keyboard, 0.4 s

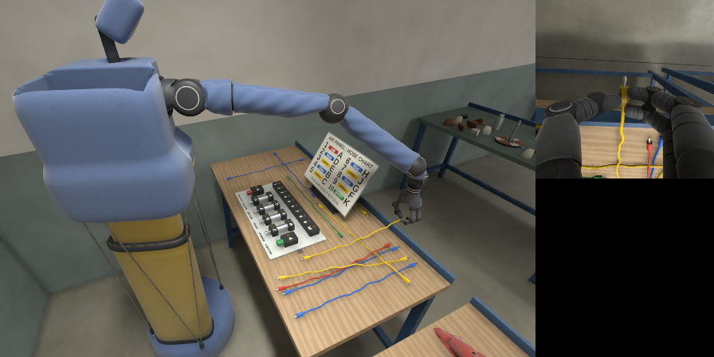R 656 948 988, 0 100 0, 38 0 -92, 5, tips 0 -16 159, 15 12 161, -15 10 160. Base. Camera 1847, -1 57 82, 100 2 0

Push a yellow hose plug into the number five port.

> z9 thumb 0 -10 3 index 0 9 2 middle 0 9 2
